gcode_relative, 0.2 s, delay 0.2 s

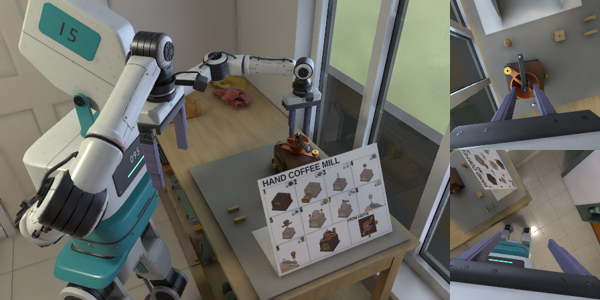R 294 -83 484, 0 0 -100, 0 -100 0, 128. L 511 534 188, 0 0 -100, -85 -53 0, 44. Base. Camera 615 -675 1001, -25 76 -60, 96 28 -4

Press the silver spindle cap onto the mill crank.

T2 G91 G1 X-18.2 Y22.5 Z-9.5 A0.0 B-0.1 C2.7 S47.1
